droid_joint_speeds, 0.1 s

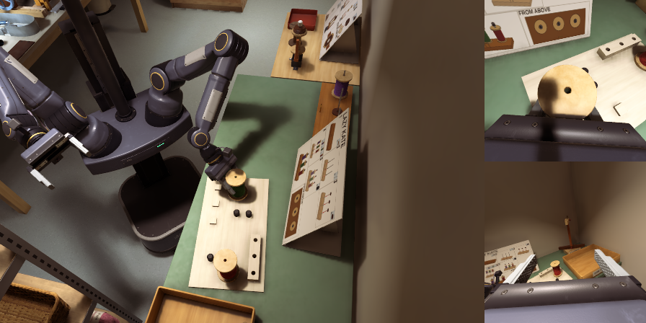R joints 2 -22 -6 135 115 25 42, 432 -220 399, 94 32 -7, 32 -94 -9, 110. L joints 24 47 39 115 65 -59 112, 541 207 71, 60 24 -76, 37 -93 0, 53. Torso joints 495. Camera 1125 -69 1089, -52 28 -81, 54 84 -6

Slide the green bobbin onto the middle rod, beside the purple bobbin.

[0.00, 0.00, 0.00, 0.00, -0.01, 0.00, 0.00, 0.00, 0.34, -0.60, 0.13, 0.06, 0.45, 0.35, -0.45, 0.61, 0.000]
